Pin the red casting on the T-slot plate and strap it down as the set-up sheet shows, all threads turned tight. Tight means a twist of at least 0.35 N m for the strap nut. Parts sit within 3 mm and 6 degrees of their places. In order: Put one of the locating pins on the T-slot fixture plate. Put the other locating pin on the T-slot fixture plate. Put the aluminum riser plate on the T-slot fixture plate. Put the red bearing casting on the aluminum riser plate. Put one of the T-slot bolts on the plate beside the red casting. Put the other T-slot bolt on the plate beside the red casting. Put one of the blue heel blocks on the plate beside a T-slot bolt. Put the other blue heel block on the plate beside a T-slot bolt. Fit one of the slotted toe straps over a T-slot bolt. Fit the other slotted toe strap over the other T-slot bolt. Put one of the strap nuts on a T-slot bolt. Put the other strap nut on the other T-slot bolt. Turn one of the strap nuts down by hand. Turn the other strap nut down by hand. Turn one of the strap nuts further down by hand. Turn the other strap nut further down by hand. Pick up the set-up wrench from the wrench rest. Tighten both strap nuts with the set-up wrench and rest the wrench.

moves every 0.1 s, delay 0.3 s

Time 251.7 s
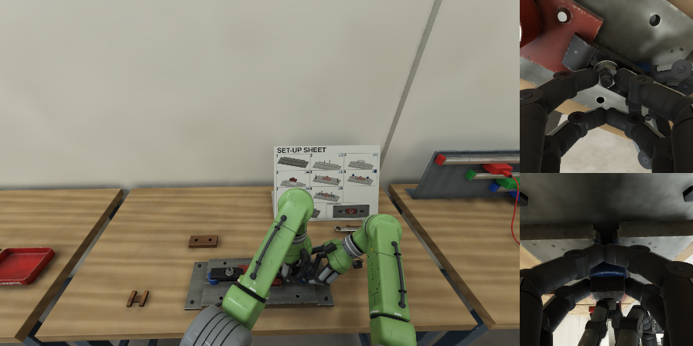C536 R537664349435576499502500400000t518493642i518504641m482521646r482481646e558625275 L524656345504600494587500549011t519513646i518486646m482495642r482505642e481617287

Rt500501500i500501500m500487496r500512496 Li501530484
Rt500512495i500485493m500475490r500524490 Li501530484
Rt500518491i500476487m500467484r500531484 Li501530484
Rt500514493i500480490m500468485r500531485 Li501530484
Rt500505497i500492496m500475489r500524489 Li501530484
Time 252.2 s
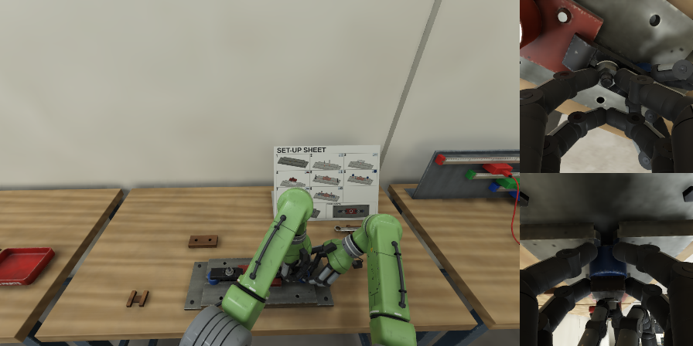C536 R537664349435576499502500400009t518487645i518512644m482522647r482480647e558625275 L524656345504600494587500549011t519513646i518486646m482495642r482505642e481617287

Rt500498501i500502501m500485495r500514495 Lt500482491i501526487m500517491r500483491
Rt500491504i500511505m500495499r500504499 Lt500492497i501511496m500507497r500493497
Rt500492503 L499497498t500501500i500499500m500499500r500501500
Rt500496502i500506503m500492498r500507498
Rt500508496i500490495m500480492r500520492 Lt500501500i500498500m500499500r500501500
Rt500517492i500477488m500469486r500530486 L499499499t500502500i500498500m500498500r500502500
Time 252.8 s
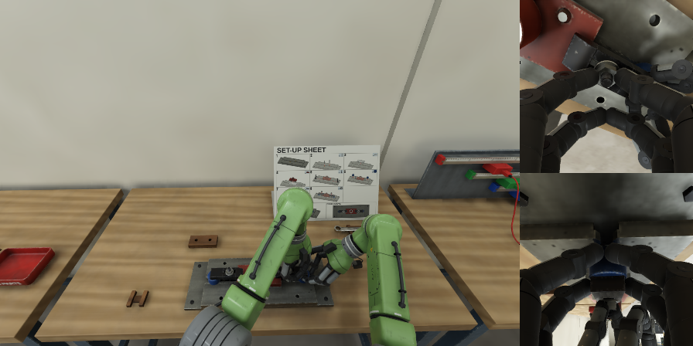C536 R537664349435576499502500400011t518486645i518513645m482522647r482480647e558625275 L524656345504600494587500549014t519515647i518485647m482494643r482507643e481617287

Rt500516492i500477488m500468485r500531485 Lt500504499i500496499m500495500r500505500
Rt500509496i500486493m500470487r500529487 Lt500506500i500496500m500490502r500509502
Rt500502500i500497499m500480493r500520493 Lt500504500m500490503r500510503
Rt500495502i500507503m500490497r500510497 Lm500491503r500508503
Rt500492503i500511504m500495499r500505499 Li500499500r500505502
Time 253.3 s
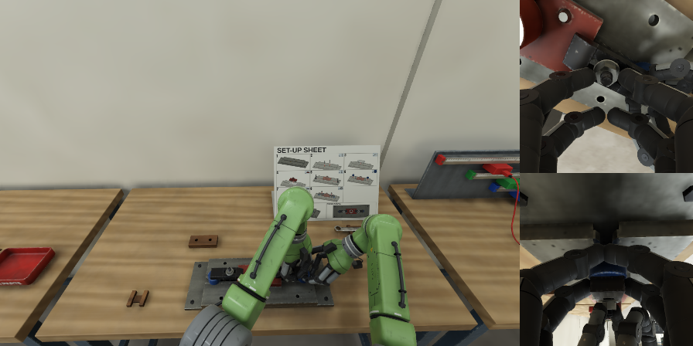C536 R537664349435576499502500400000t518493642i518504641m482521646r482481646e558625275 L524655345504600494587500549023t519520646i518481646m482487644r482513644e482617287

Li500499500m500496501r500503501
Rt500501499i500499499m500486495r500514495 L499498499
Rt500512494i500483492m500474489r500525489 L499497499
Rt500517492i500476488m500468485r500531485 L499497499r500501500
Rt500508496i500487493m500474489r500525489
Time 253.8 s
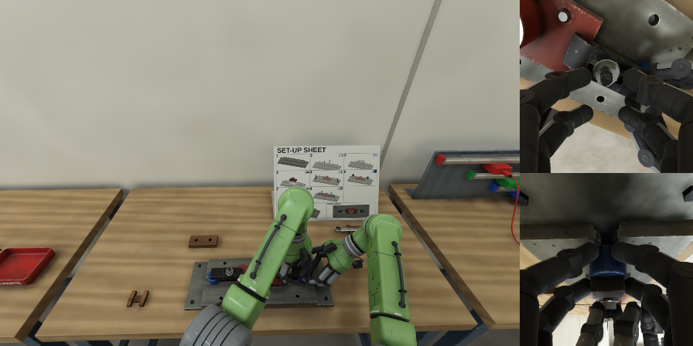C536 R537664349435576499501500400011t518486645i518513645m482522647r482480647e558625275 L524655345504600494587500549026t519521646i518479647m482480646r482520646e481617287

Rt500491502i500508502m500491496r500508496 L499498498
Rt500479504i500523506m500505500r500493500
Rt500478504i500526506m500508500r500490500
Rm500509501r500489501
Rr500493500
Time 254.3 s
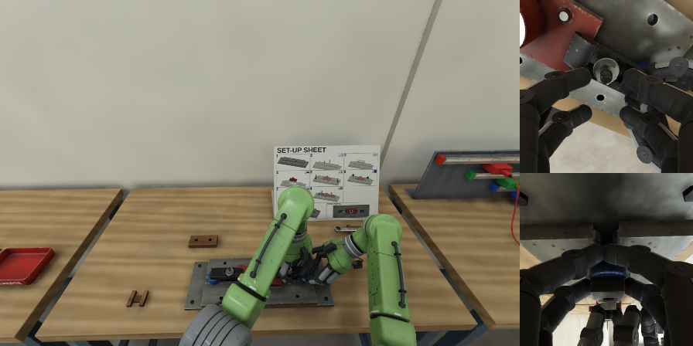C536 R537664349435576499502500400009t518485644i518510642m482522646r482479646e558625275 L524655345504600494587500549026t519521646i518479647m482479647r482521646e482616287

Rm500502500r500498500
Ri500504501
hold
Rt500501500i500503500
Ri500502500
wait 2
Ri500502501
hold
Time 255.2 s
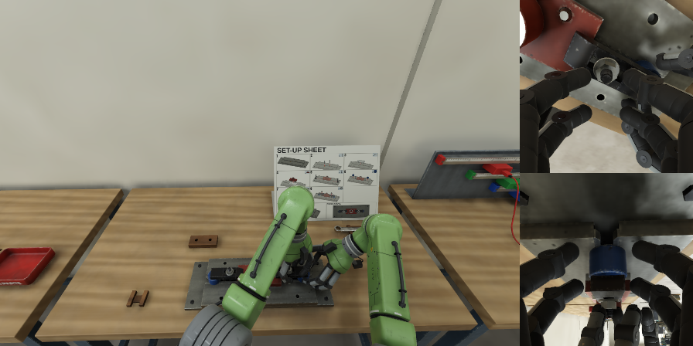C536 R537664349435576499501500400042t518471646i518529646m482529646r482471646e558625276 L524655345504600494587500549026t519521646i518479647m482479647r482521646e482616287

L499500499
Ri500501501
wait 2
R502495498 L499486499
R506490498 L497473499500498500500t500503500i500497500m500497500r500503500
R511483499 L491473501502489501500t500507500i500493500m500493500r500507500
R514481499i500499499 L484482503504479501500
R509479499 L479489506505471501500r500505500
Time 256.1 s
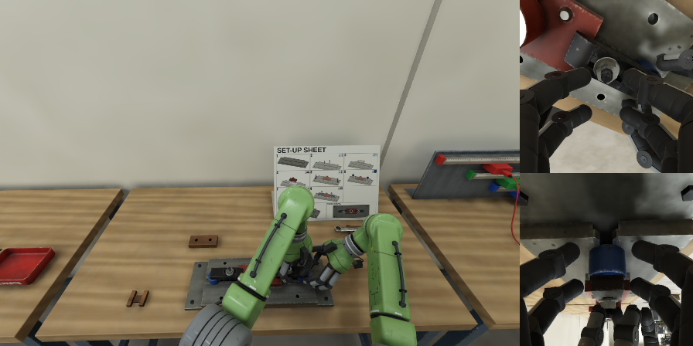C536 R538663349435576499501500400043t518471646i518530647m482529646r482471646e559624275 L524651345504600494587499549026t519521646i518479647m482479647r482521646e482612287

R502480499499501500500t500502500i500496499m500498500r500502500 L476493507506468500500
R496483503494509496500t500504500i500495500m500495500r500504500 L476495507506467500500
R492486506489519491500r500504500 L476496507506467499500
R490490508487525489500t500504500i500496500m500495500r500504500 L476496508506468498500
R490494509487528489500t500504500i500497500m500496500r500504500 L476497507506468497500
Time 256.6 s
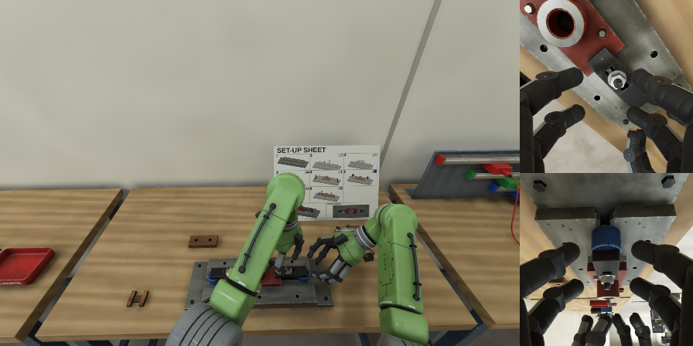C536 R543653349435576499499498400040t518472646i518528646m482529646r482471646e560618277 L515644348503600504556494582039t519528646i518472647m482473647r482528646e476611283

R490495509488530489500t500502500i500495499m500496499r500504499 L476496507506467496500
R490495509489531490500t500509498i500485496m500486496r500514496 L477496507507468495500
R490495509490531491500t500501500i500498500m500498500r500501500 L477496507507468494500
R490495509491532492500t500508498i500490497m500489497r500511497 L476496508506468494500
R490495509492533493500t500496501i500507502m500507502r500495502 L475496508505468493500
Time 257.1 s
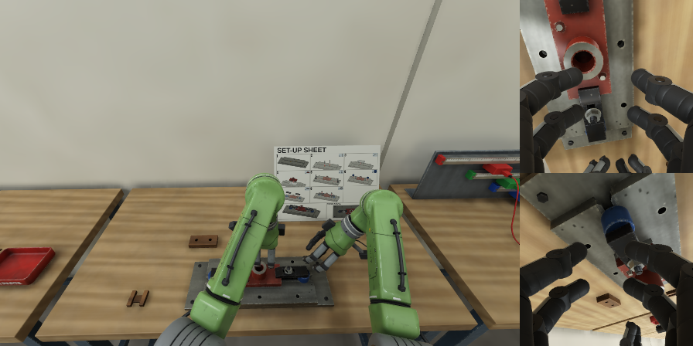C536 R538649355455589509444480419025t518478646i518519646m482520645r482479645e555615276 L501642354502598519491481598040t519528646i518472647m482472647r482528647e470614279

R491494510494533494500 L476496508506469492500
R491494510495533496500 L476496508506469491500
R490494509495533497500t500498501 L476495508506469490500
R490495509496534497500e490497506 L475495509505469490500
R490495509498534498500e490501507 L475496509505469489500
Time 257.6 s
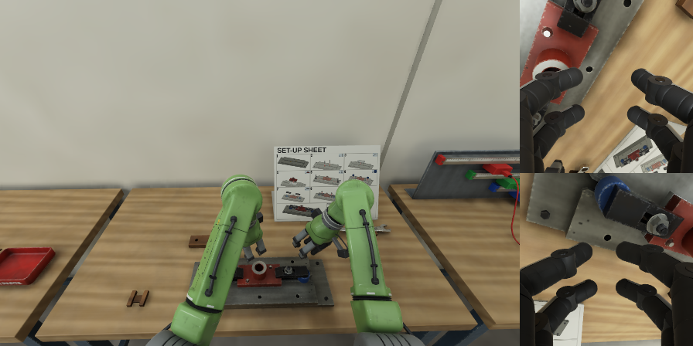C536 R535647361473595516409480464025t518479646i518520646m482520646r482480646e549611277 L490640359502596529440477577040t519528646i518472647m482472647r482528647e464617276

R491494510499534499500e490499507 L475496509505469488500
R491494510499534500500 L475495509505469488500
R491494509500534501500 L475495509505470488500
R490495509501534501500 L474496509505470487500
R491495510502534502500 L474495510505470486500
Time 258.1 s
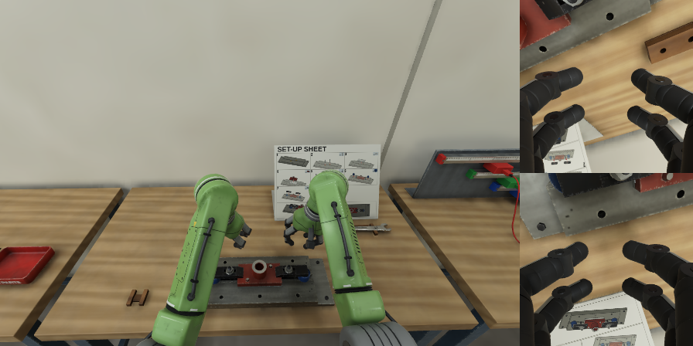C536 R530644367489597523405483526028t518478647i518522646m482522646r482479646e544608280 L476637364501592539404490528040t519528646i518472647m482472647r482528647e459617275

R491495510502534503500 L475495510505471485500
R491495509503534504500 L475496510505471485500
R491494509504534505500 L475496510505471485500
R492494510504534506500 L475495509505472484500
R492495509504532506500 L475495509505472483500
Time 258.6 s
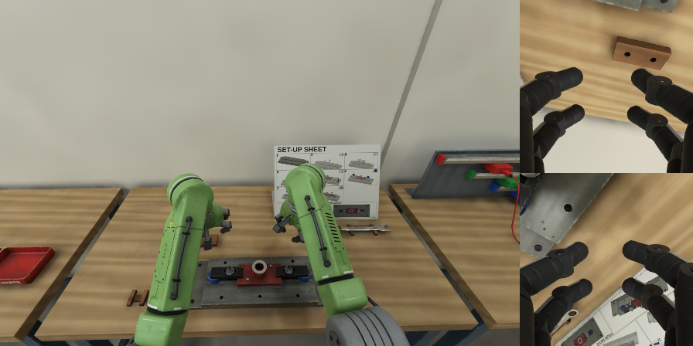C536 R526641373502596527440479577028t518478647i518522646m482522646r482479646e539604284 L463635371501588547405516472040t519528646i518472647m482472647r482528647e454617274

R493496507504525505500 L475495508505472483500
R495497505503518503500 L476495508505472483500
R498497502501510502500 L476495506505472482500
L476495505505473481500
L476496505505473481500
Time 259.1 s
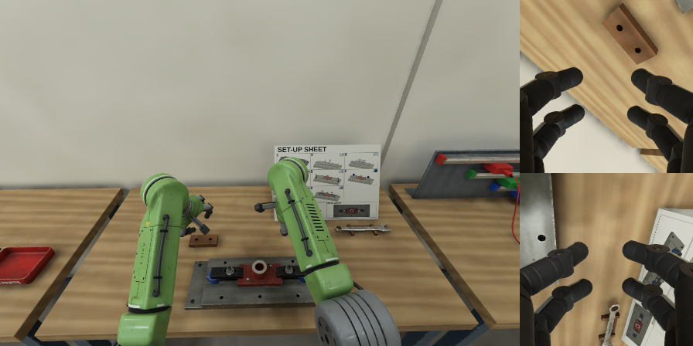C536 R522639378509595531492470595028t518478647i518522646m482522646r482479646e536600287 L449632377500584555441545432040t519528646i518472647m482472647r482528647e450616274

L477495504504473481500
L477495503504473480500
L477495502504474480500
L477495501504474480500
L477495501504475479500
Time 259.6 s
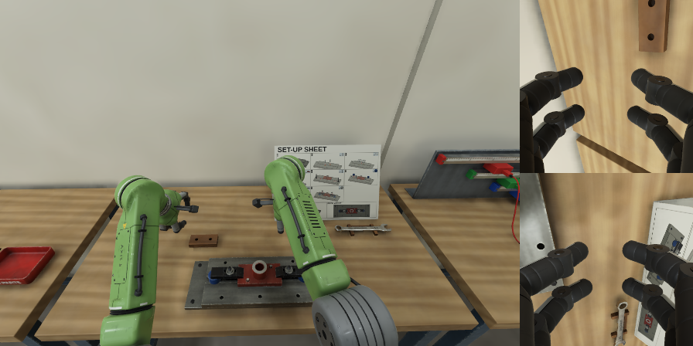C536 R521639379510595530497470595028t518478647i518522646m482522646r482479646e536599288 L436630380500579561501561421040t519528646i518472647m482472647r482528647e445615274

L477495500503475479500
L478494499503475479500
L478495498503475478500
L478496498504475478500
L478495497503475478500
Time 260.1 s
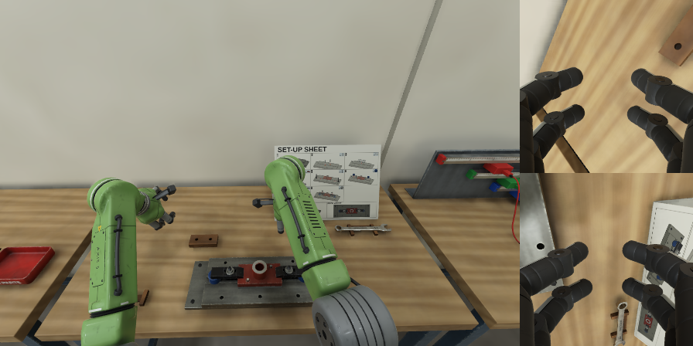C536 R521639379510595530497470595028t518478647i518522646m482522646r482479646e536599287 L422627382500575566564551442040t519528646i518472647m482472647r482528647e441613273

L479495496503476478500
Re500499501 L479495496503476478500e492502502
L480496496502478479500e492503502
L485496496502483484500e494499501
Re500504501 L491496497501488489500e496498500
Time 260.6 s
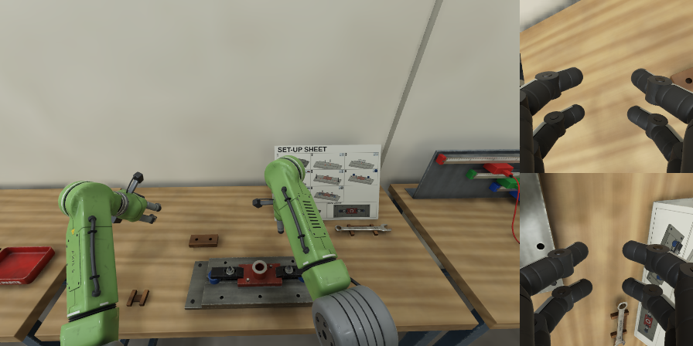C535 R521638379510595531497470595028t518478647i518522646m482522646r482479646e536599288 L410625381499572570597518483040t519528646i518472647m482472647r482528647e437612272

L496498498501494494500
hold
hold
L501499499500500501500
hold
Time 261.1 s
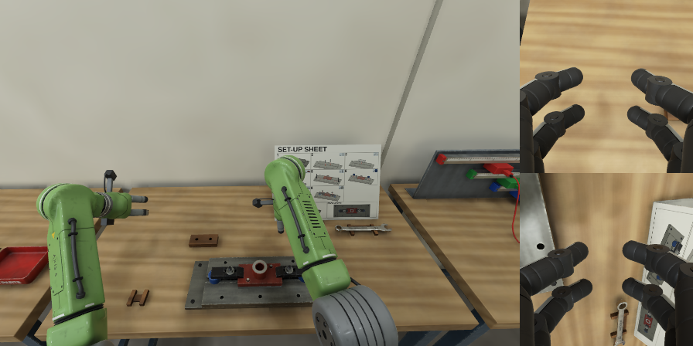C536 R521638379510595530497470595028t518478647i518522646m482522646r482479646e536599288 L404624380499571571600499502040t519528646i518472647m482472647r482528647e435612272

hold
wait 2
R502500499 L502499499
L503499499
hold
R501499498
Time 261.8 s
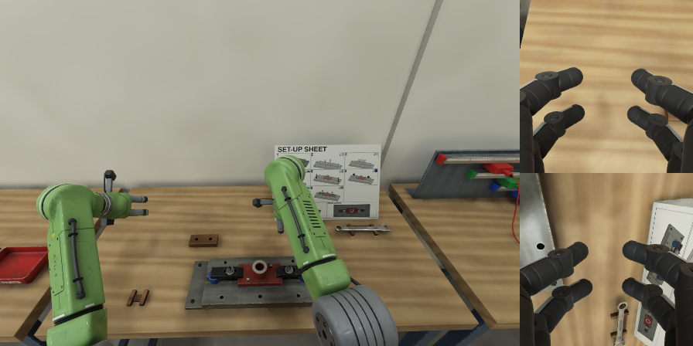C536 R522639379510595530497470595028t518478647i518522646m482522646r482479646e536599288 L405624380499571571600500502040t519528646i518472647m482472647r482528647e435612272

hold
hold
B500497500
B502489500
B504478500
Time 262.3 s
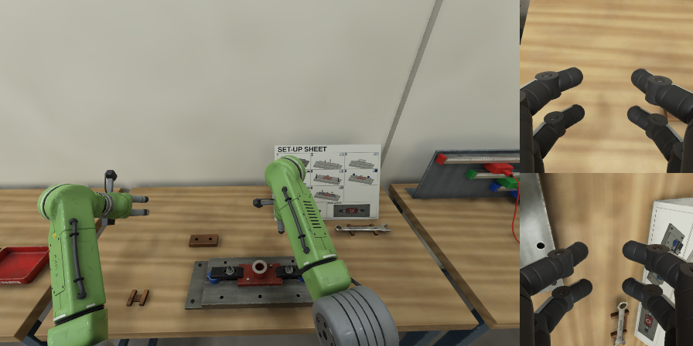C536 R522639379510595530497470595028t518478647i518522646m482522646r482479646e536599287 L405624380499571571600500502040t519528646i518472647m482472647r482528647e435612272

B506466500
L507497500 B507456500
B509448500
B510442499
B510438499
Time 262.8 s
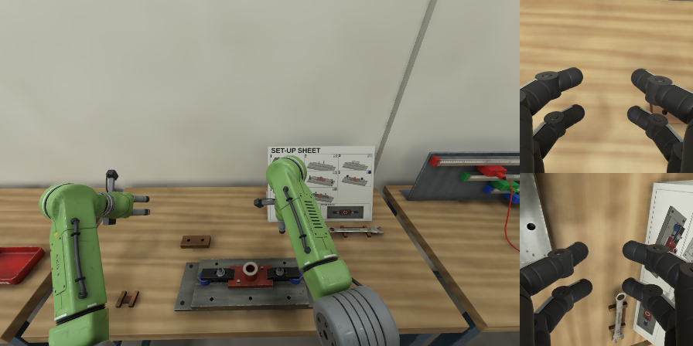C535 R523639379510595530497470595028t518478647i518522646m482522646r482479646e538600288 L406624380499571571600500501040t519528646i518472647m482472647r482528647e438612272

R499499499 B510437500
B510438500
B510442500
B509447500
B508455500
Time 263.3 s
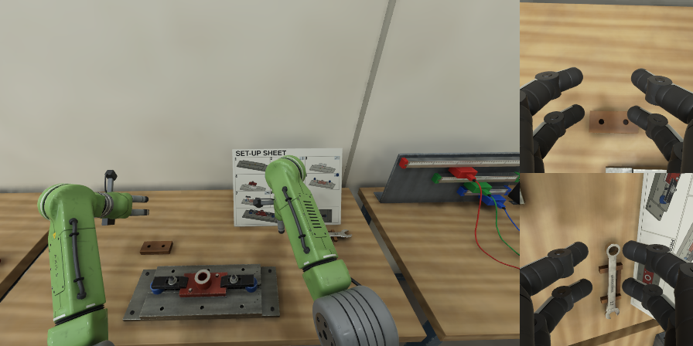C536 R522639379510595530497470595028t518478647i518522646m482522646r482479646e536599287 L405624380499571571600500502040t519528646i518472647m482472647r482528647e435612272

B506464500
B504475500
B502487500
hold
hold
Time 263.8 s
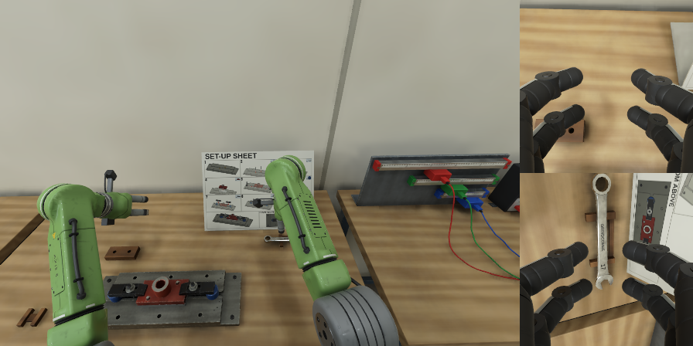C536 R521639378509595530497470595028t518478647i518522646m482522646r482479646e534599287 L404624380498571571600500502040t519528646i518472647m482472647r482528647e433612271

hold
hold
hold
hold
hold
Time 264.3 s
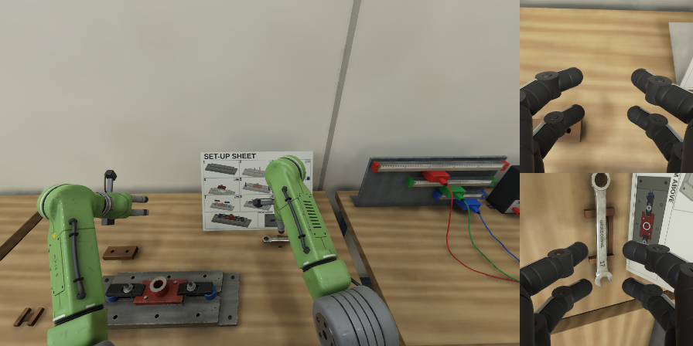C535 R522638379510595531497470595028t518478647i518522646m482522646r482479646e537599288 L405624380499571571600500502040t519528646i518472647m482472647r482528647e436612272

hold
hold
R499509499
R500518499
R501521498
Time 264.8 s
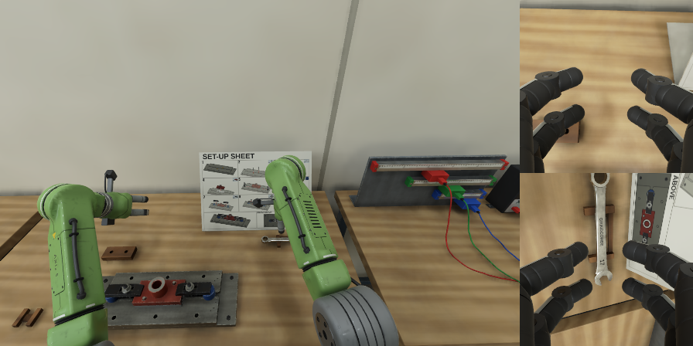C536 R522639379510595530497470595028t518478647i518522646m482522646r482479646e536599287 L405624380499571571600500502040t519528646i518472647m482472647r482528647e435612272

R501517499
R501509499
hold
hold
R507512506493499502500
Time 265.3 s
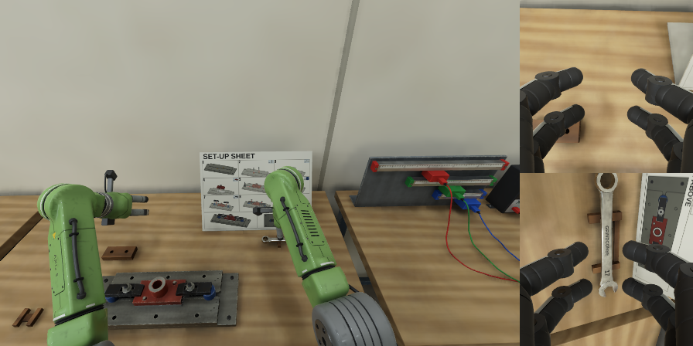C536 R521647379510595530497470595028t518478647i518522646m482522646r482479646e536603286 L405624380499571571600500502040t519528646i518472647m482472647r482528647e435612272

R514526514486499504500e505492536 Le500499501
R517531519483500506500
R517531519484500506500t500502500i500498500m500498500r500501500
R514525513488500504500t500505498i500493498m500493498r500506498
R509519506492500503500t500502500i500499500m500499500r500501500
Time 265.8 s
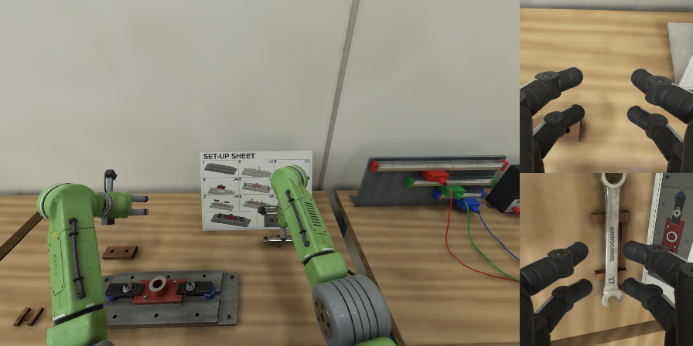C535 R526656384505599514498486599028t518478647i518522646m482522646r482479646e538599299 L405624380499571571600500502040t519528646i518472647m482472647r482528647e435611272

R505515501t500506498i500492498m500493498r500508498
R502513499t500511496i500484494m500485494r500516494
R501513498t500499501i500502501m500502501r500498501
R501512499500500500500t500495502
Rm500510504
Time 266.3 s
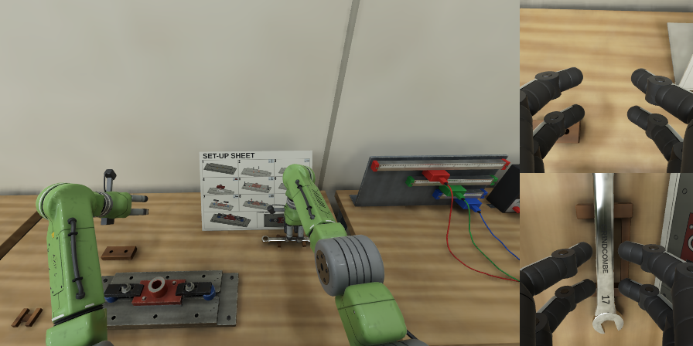C536 R530667387500600500498500600012t518485644i518513644m482514644r482487644e540595311 L405623380499571571600500502040t519528646i518472647m482472647r482528647e435611271

R501507498i500507502r500489505
Rr500487505
Ri500501500r500486506
Rr500484507
R501508497r500483507
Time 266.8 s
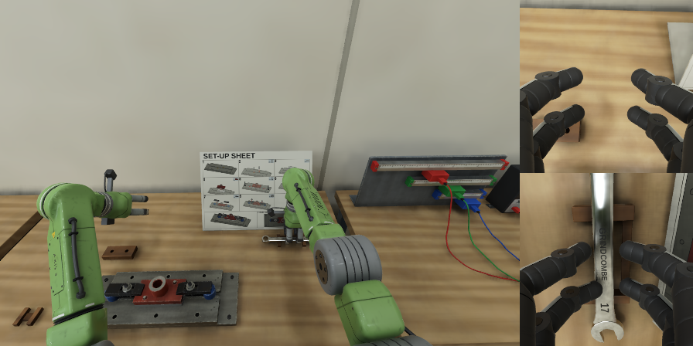C535 R530669388501600500498500600024t518480646i518520647m482520646r482488642e540596312 L405624380499571571600500502040t519528646i518472647m482472647r482528647e435611272

R501510496t500503500i500497500m500498500r500490506e501508498
Rt500505500i500495500m500496500r500497504e501510499
Rr500498504
Rt500505500i500495500m500495500r500498504
R501510498t500505500i500495500m500495500
Rt500505500i500495500r500497504
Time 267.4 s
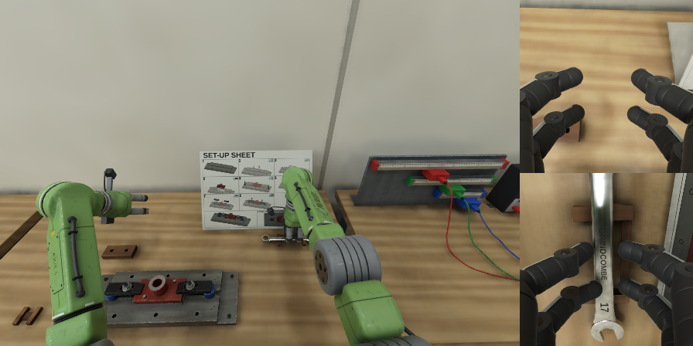C535 R530668389501600500498500600016t518484646i518516647m482517646r482489643e540596313 L405622380499570571600500502040t519528646i518472647m482472647r482528647e435611273

Rt500499500m500496500
Ri500500499
Rm500501500
Ri500501500m500501500r500498504
Rt500501500i500499500m500498500r500494504
Rt500507497i500491497m500490496r500501501
hold
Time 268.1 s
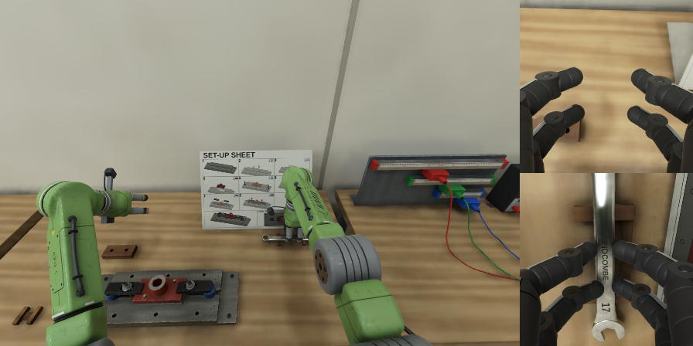C535 R530668389501600500498500600012t518485647i518514647m482513647r482490643e540596313 L405622381499570571600500502040t519528646i518472647m482472647r482528646e435611273

Rt500506498
Ri500494498m500493498r500502501
R501510497499499501500t500504499i500494497m500492497r500503500
Ri500493497m500491497r500505500
Rt500505498i500491496m500490496r500505499
Rt500506498m500490496r500505500
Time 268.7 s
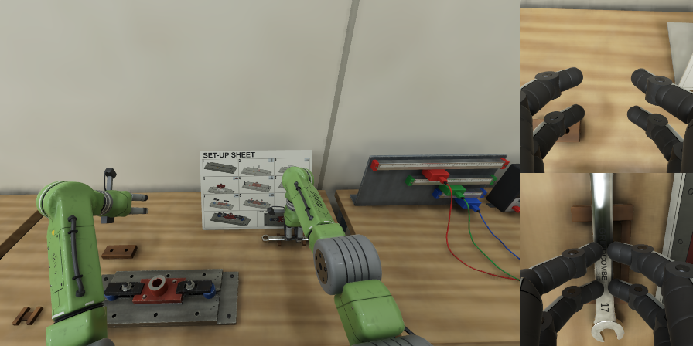C535 R530668389500600500498500600003t518490645i518509645m482508645r482490643e540596313 L405622381499570571600500502040t519528646i518472647m482472647r482528647e435611273

R501511496t500504499i500494498m500494497r500501501
R501512495t500498500i500503500m500503500r500494503
Rt500494502i500508502m500508502r500490505
Rt500493502i500509502m500509502r500488505
Rt500491503i500509502m500510502r500485506
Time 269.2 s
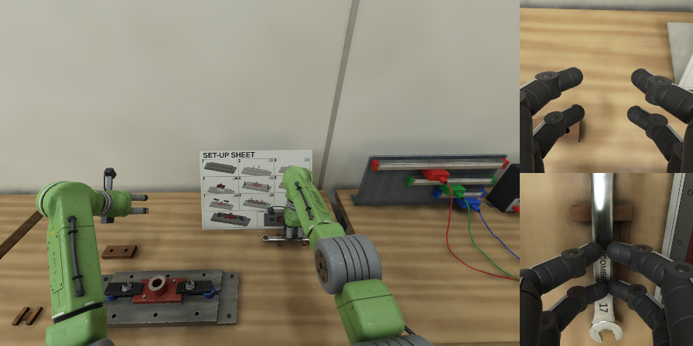C535 R530668389500600501497499600003t518490645i518508645m482508645r482494642e540596313 L405622380499571571600500502040t519528646i518472647m482472647r482528647e435611273

Rt500492502r500482507
Rt500492501i500504500m500504500r500476508
Rt500497500r500473509
Rt500500499r500471509
Rt500500499i500503500m500503500r500466509
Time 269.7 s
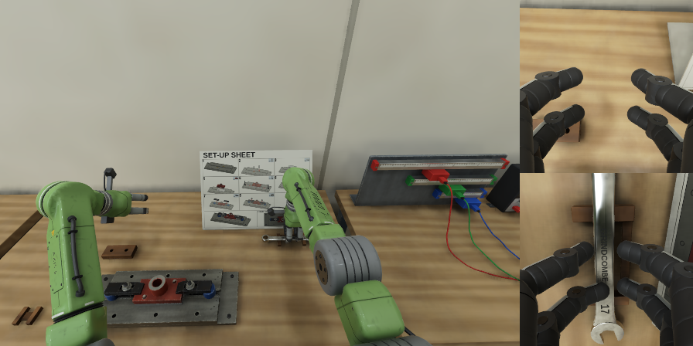C535 R530669389501600501497499600022t518481647i518518647m482519647r482494640e540596312 L405622380499571571600500502040t519528646i518472647m482472647r482528647e435611273

Ri500502500r500464509
R501510494t500499500m500502500r500462508
R501506494r500463508
R501498497r500487502
R501492498r500515498
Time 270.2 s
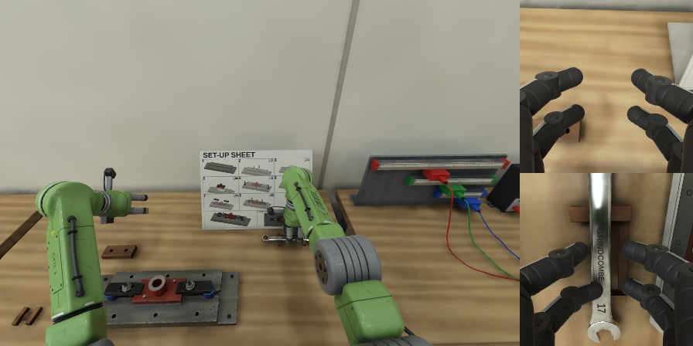C535 R530668389501600501497499600028t518478646i518521646m482522647r482485643e540596312 L405622380499571571600500502040t519528646i518472647m482472647r482528647e435611272

Rr500522497
Rr500518497
hold
R500501499t500502500i500499500m500498500
R500505499500501501500i500498499m500497499r500503499
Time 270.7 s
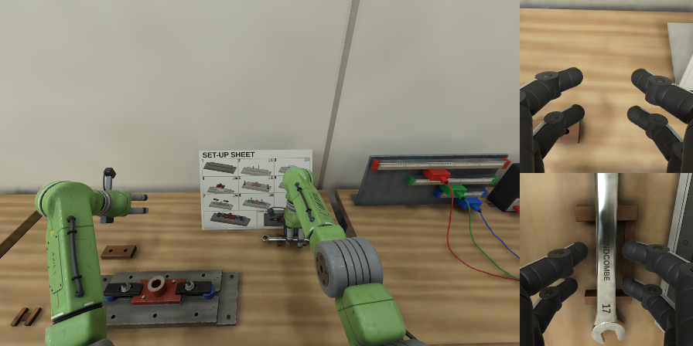C536 R530668387500600500497500600028t518478646i518521646m482522647r482472648e540596310 L405622380499571571600500502040t519528646i518472647m482472647r482528647e435611271

R501508499t500507498i500490497m500489497r500511497
R501506498t500501500i500498500m500498500r500503500
R501502498t500507498i500490498m500490497r500510497
Rt500498501i500504502m500505502r500497502
Rt500498501m500506502r500497501
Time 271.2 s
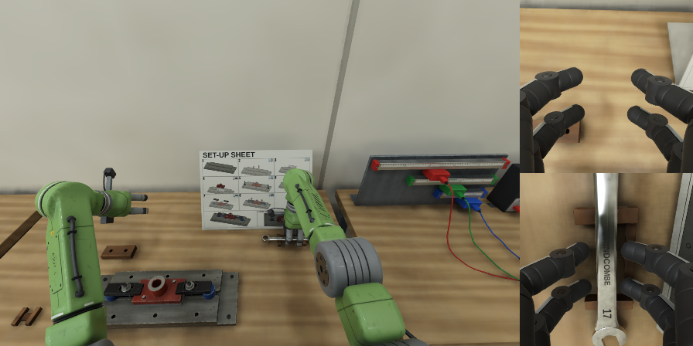C536 R530671387499600499498501600019t518482646i518517645m482516645r482482645e540597311 L405622380499571571600500502040t519528646i518472647m482472647r482528647e435611271

Rt500496502i500506502m500508503r500496502
Rt500498501i500506502m500508502
R501499499t500499500r500499500
R501498500t500504499i500500501m500501501r500504499e499502500
Rt500506500i500496501m500497501r500506500e499503501
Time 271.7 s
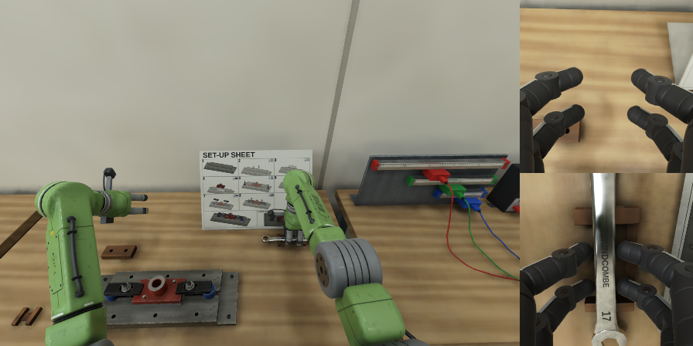C535 R530671387499600500498500600021t518480647i518517646m482517646r482480647e540597311 L405622380499571571600500502040t519528646i518472647m482472647r482528647e435611272

R501500499500500500500t500505500i500495500r500505500
Rt500505500i500494500m500495500r500505500
Rt500501500i500498500m500494500r500501500
Ri500497499m500498499r500502499
Rt500507497i500488495m500490496r500511496
